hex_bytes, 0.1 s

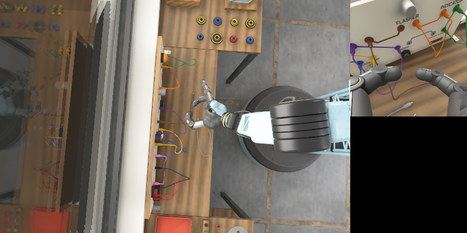R 77 1277 147, -73 61 31, 48 13 87, 24, tips 0 -25 158, 30 125 157, 0 22 160, -30 122 160. Base. Camera 1467, 1 100 9, 100 -1 0

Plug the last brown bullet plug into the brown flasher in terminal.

7DB86E82C72C80284ED81800800800800800800800800800800800800800800800
